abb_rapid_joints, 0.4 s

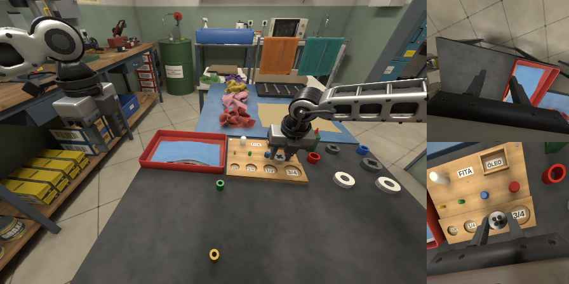R joints 107 42 -120 98 -91 65 63, 506 -216 70, 21 -3 -98, -14 -99 0, 37. L joints 103 54 -90 102 100 -99 -48, 437 253 192, 0 -1 -100, 99 -10 0, 50. Torso joints 373. Base. Head 0 39. Camera 126 0 437, 78 0 -63, 0 -100 0
T_ROB_R: MoveAbsJ [107.3,42.1,-120.0,98.3,-91.0,64.8,63.1], vmax, fine, tool0;
T_ROB_R: g_MoveTo 37.0;
T_ROB_L: MoveAbsJ [103.4,54.5,-89.6,101.9,100.4,-99.2,-47.5], vmax, fine, tool0;
T_ROB_L: g_MoveTo 50.4;
Set_torso [372.8];
Set_base [0.0,0.0,0.0];
Set_head [0.0,39.0];

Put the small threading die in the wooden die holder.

T_ROB_R: MoveAbsJ [106.0,31.9,-119.0,97.3,-90.7,64.2,70.7], vmax, fine, tool0;
T_ROB_R: g_MoveTo 0.0;
Set_head [0.1,39.0];
